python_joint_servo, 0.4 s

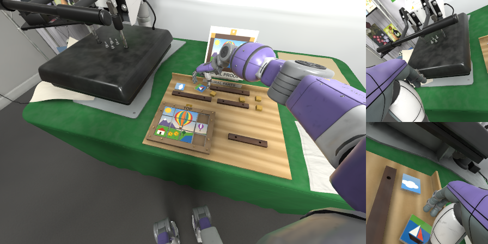R joints 93 35 -75 42 100 -45 -42, 674 -274 37, 0 0 -100, 81 59 0, 63, tips 15 8 124, 24 86 126, 6 85 125, -10 40 66. L joints 108 66 -28 138 92 -115 63, 357 239 408, 0 0 -100, -100 0 0, 96, tips 15 12 123, 21 -106 124, 4 -106 125, -13 -107 122. Torso joints 419. Base. Head -16 57. Camera 158 -19 519, 53 -15 -84, -28 -96 0
right.servo_j([1.621, 0.610, -1.305, 0.735, 1.752, -0.793, -0.736])
right.gripper.move(0.063)
right.move_thumb(0.015, 0.008, 0.124)
right.move_index(0.024, 0.086, 0.126)
right.move_middle(0.006, 0.085, 0.125)
right.move_ring(-0.010, 0.040, 0.066)
left.servo_j([1.886, 1.149, -0.488, 2.404, 1.602, -2.008, 1.091])
left.gripper.move(0.096)
left.move_thumb(0.015, 0.012, 0.123)
left.move_index(0.021, -0.106, 0.124)
left.move_middle(0.004, -0.106, 0.125)
left.move_ring(-0.013, -0.107, 0.122)
torso.move(0.419)
base.move(0.000, 0.000, 0.000)
head.move(-0.281, 0.993)

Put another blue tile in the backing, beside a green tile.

right.servo_j([1.611, 0.601, -1.299, 0.719, 1.754, -0.787, -0.751])
right.move_middle(0.006, 0.086, 0.125)
right.move_ring(-0.010, 0.041, 0.066)
